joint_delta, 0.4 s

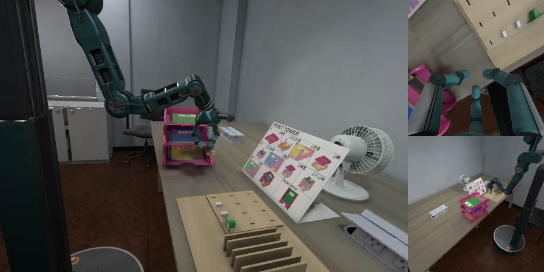R joints 16 13 102 22 -81 143, 499 -85 945, 2 -5 -100, -92 -39 0, 31, tips 0 -23 153, 21 12 153, -21 12 153. Torso joints 789. Base. Camera 215 -824 1211, 33 90 -27, 94 -32 7

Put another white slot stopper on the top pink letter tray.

R623553261528678467499i500500500m500500500 B500500500
